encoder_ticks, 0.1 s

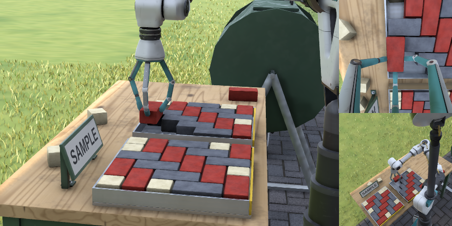R joints 101 47 -109 122 88 -78 -64, 505 -166 83, 0 -2 -100, -76 65 -1, 50, tips 0 -33 198, 29 16 199, -25 13 198. Torso joints 341. Base. Camera 502 1377 518, -3 -96 -28, -100 3 2
3197,2583,811,3442,3045,1163,1315,50,0,-33,198,29,16,199,-25,13,198,341,0,0,2048

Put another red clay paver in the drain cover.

3173,2581,798,3437,3015,1179,1319,35,1,-8,191,-2,-10,185,-8,3,194,341,0,0,2048
